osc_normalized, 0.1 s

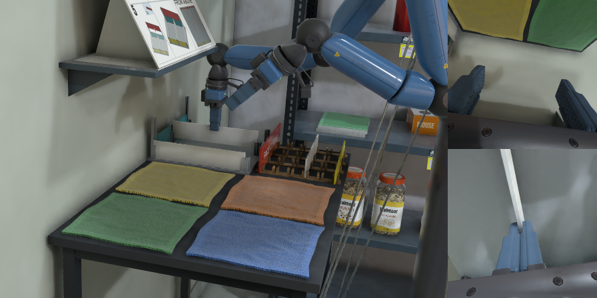R 576 -185 903, 0 0 -100, -1 100 0, 4. L 403 250 1098, 71 0 -70, 1 100 1, 94. Base. Camera 83 1574 1395, 24 -92 -30, -96 -27 6

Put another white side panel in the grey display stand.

[-0.002, 0.000, -0.002, 0.000, 0.000, 0.000, 0.93, 0.000, 0.000, 0.000, 0.000, 0.000, 0.000, -1.00, 0.000, 0.000, 0.000]
